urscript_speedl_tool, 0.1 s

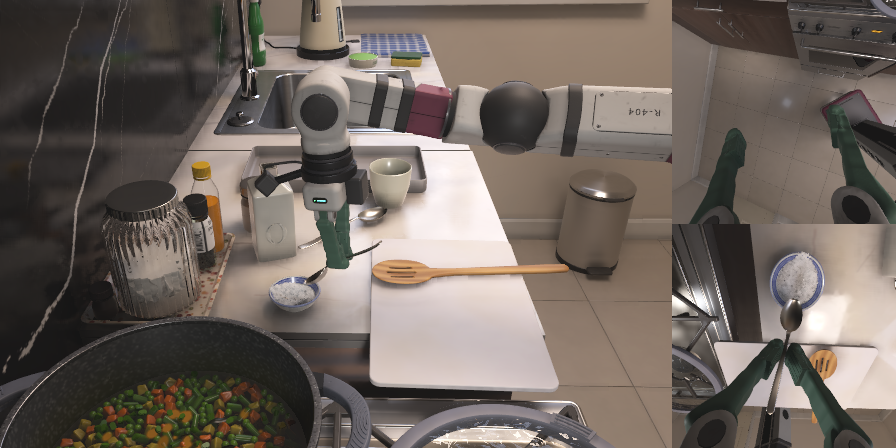R -2 447 687, 9 100 -3, 29 0 96, 5. L 672 212 110, -30 91 -28, -44 13 89, 100. Camera 542, -1 50 87, 100 1 0

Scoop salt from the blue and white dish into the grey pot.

speedl(in_tool([0.000, 0.000, 0.000, 0.00, 0.00, 0.00]), a=5) # right
rq_move(255) # right
speedl(in_tool([0.000, 0.000, 0.000, 0.00, 0.00, 0.00]), a=5) # left
rq_move(0) # left
